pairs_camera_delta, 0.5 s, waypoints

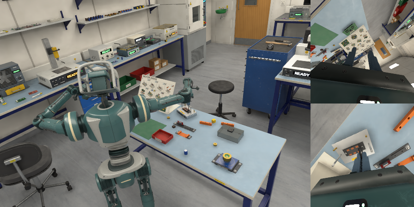R 288 0 1903, 12 86 49, 33 43 -84, 3. L -481 -80 1751, 55 8 83, -34 -89 31, 36. Base. Camera 1883, -12 -86 -50

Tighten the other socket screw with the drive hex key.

R: position x=+0 y=-1 z=-1 rotation rx=-2.5 ry=-18.8 rz=-10.8 grip=-3 | L: position x=+0 y=+0 z=+0 rotation rx=-0.2 ry=+0.1 rz=-0.3 | base forward=+0 left=+0 turn_left=+0.0
